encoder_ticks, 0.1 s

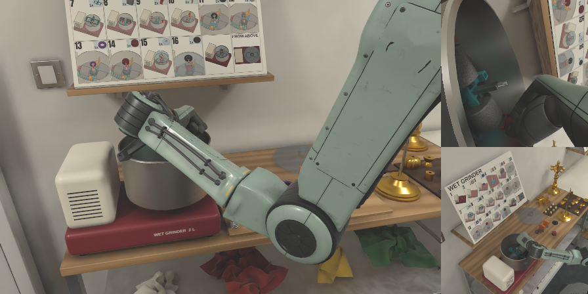R joints 4 11 102 -60 -93 25, 533 -238 202, -34 -52 -78, 59 -77 25, 0, tips 19 42 148, 22 69 150, 8 54 76, -14 52 68. Torso joints 789. Base. Camera 115 381 562, 45 -78 -43, -87 -49 -3
2096,2178,3209,1364,987,2327,0,19,42,148,22,69,150,8,54,76,-14,52,68,789,0,0,2048

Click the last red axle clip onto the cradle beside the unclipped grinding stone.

2099,2175,3213,1373,993,2330,0,22,61,141,25,51,143,8,53,77,-14,52,68,789,0,0,2048
